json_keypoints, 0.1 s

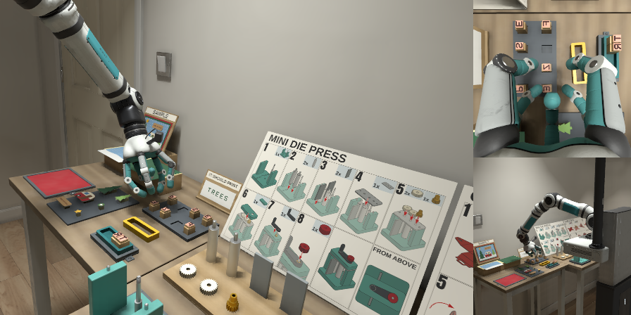R 685 -35 78, -1 -54 -84, -59 69 -43, 48, tips 0 -49 146, 47 -15 147, 15 21 147, 12 -17 93, -25 -8 147. Base. Camera 249 -661 425, 74 60 -30, 65 -75 11
{"arm": {"points": [686.5, 29.4, 178.8, 705.3, -58.4, 92.2, 665.6, -11.8, 63.0], "thumb": [0.0, -48.9, 146.2], "index": [46.8, -15.0, 146.7], "middle": [15.5, 21.2, 146.8], "ring": [12.0, -16.7, 93.2], "little": [-24.9, -8.2, 146.6]}, "base": [0.0, 0.0, 0.000]}

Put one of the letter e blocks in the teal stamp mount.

{"arm": {"points": [697.8, 35.9, 169.9, 717.2, -51.5, 83.1, 677.7, -4.9, 53.8], "index": [46.9, -15.1, 147.0], "middle": [15.5, 21.3, 146.8], "ring": [11.9, -16.6, 93.3], "little": [-25.0, -8.3, 146.6]}, "base": [0.0, -0.3, 0.000]}
